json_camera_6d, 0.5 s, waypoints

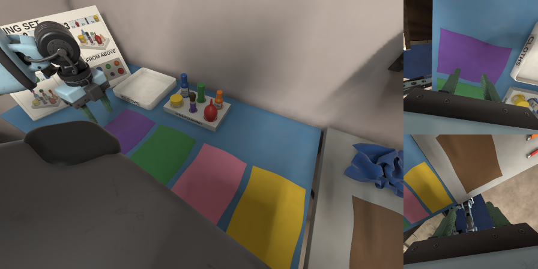R 311 211 154, 1 60 80, 71 55 -43, 70. L -307 -63 536, -1 62 78, 48 -68 55, 48. Base. Head 36 52. Camera 483, 0 -62 -79
{"right": {"position": [0.311, 0.211, 0.154], "rotation": [0.700, -0.572, 0.428, 0.714, 0.554, -0.428], "gripper": 0.070}, "left": {"position": [-0.307, -0.063, 0.536], "rotation": [-0.876, -0.384, 0.292, 0.483, -0.683, 0.548], "gripper": 0.048}, "base": [0.000, 0.000, 0.000], "head": [0.629, 0.908]}

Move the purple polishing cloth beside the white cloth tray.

{"right": {"position": [0.311, 0.211, 0.154], "rotation": [0.700, -0.572, 0.428, 0.714, 0.554, -0.428], "gripper": 0.070}, "left": {"position": [-0.299, 0.001, 0.620], "rotation": [-0.860, -0.409, 0.304, 0.509, -0.673, 0.536], "gripper": 0.060}, "base": [0.000, 0.000, 0.000], "head": [0.627, 0.908]}
